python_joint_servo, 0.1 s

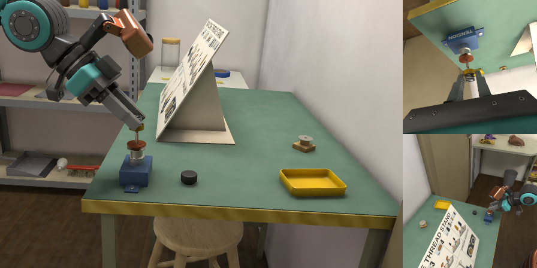R joints 0 -10 121 0 21 0, 697 1 118, 73 0 -68, 0 100 0, 27. Camera 832 -602 335, -2 93 -36, 100 5 7
arm.servo_j([-0.001, -0.168, 2.120, 0.000, 0.366, 0.004])
arm.gripper.move(0.027)

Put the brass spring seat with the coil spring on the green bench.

arm.servo_j([-0.038, -0.183, 2.100, -0.005, 0.402, 0.010])
arm.gripper.move(0.016)
